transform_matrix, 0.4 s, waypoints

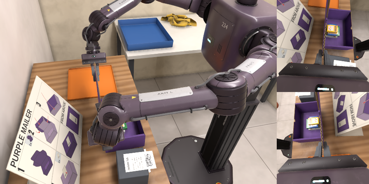R 638 -125 168, 1 56 -83, 100 -1 1, 5. L 638 231 167, 2 -55 -83, -100 -1 -1, 6. Base. Camera 654 729 816, -19 -73 -65, -97 23 3
right matrix: 0.006 1.000 0.011 0.638 0.828 -0.011 0.561 -0.125 0.561 0.006 -0.828 0.168; gripper: 0.005
left matrix: 0.002 -1.000 0.016 0.638 -0.832 -0.010 -0.555 0.231 0.555 -0.012 -0.832 0.167; gripper: 0.006
base: 0.000 0.000 0.000

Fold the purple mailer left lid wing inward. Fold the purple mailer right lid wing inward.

right matrix: 0.008 1.000 0.009 0.638 0.828 -0.012 0.560 -0.124 0.560 0.003 -0.829 0.169; gripper: 0.001
left matrix: 0.004 -1.000 0.013 0.638 -0.830 -0.011 -0.557 0.231 0.557 -0.008 -0.830 0.167; gripper: 0.001
